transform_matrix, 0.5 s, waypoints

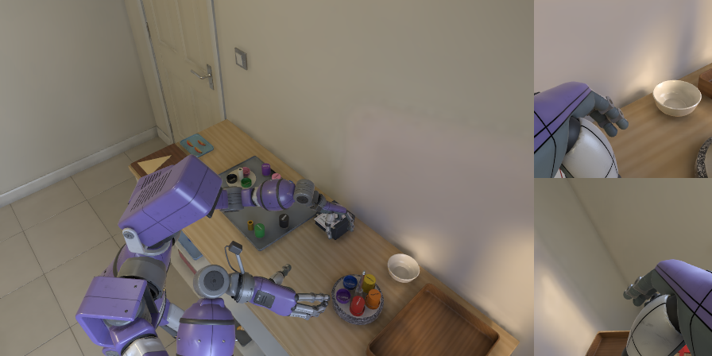R 469 -122 517, 60 63 -49, 74 -67 4, 96, tips 15 -12 123, 21 106 124, 4 106 125, -13 107 122. L 603 328 155, 23 -37 -90, -86 -50 -1, 72, tips 15 -3 124, 24 -90 126, 6 -90 126, -10 -40 66. Base. Camera 444 -614 1324, -8 72 -69, 100 9 -2
right matrix: 0.304 0.739 0.601 0.469 0.382 -0.672 0.634 -0.122 0.873 0.037 -0.487 0.517; gripper: 0.096; thumb: 0.015 -0.012 0.123; index: 0.021 0.106 0.124; middle: 0.004 0.106 0.125; ring: -0.013 0.107 0.122
left matrix: 0.450 -0.864 0.228 0.603 -0.779 -0.504 -0.374 0.328 0.438 -0.010 -0.899 0.155; gripper: 0.072; thumb: 0.015 -0.003 0.124; index: 0.024 -0.090 0.126; middle: 0.006 -0.090 0.126; ring: -0.010 -0.040 0.066
base: 0.000 0.000 0.000

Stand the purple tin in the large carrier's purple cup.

right matrix: 0.304 0.739 0.602 0.469 0.382 -0.673 0.633 -0.122 0.873 0.037 -0.487 0.517
left matrix: 0.773 -0.496 0.396 0.477 -0.447 -0.868 -0.215 0.484 0.450 -0.010 -0.893 0.143
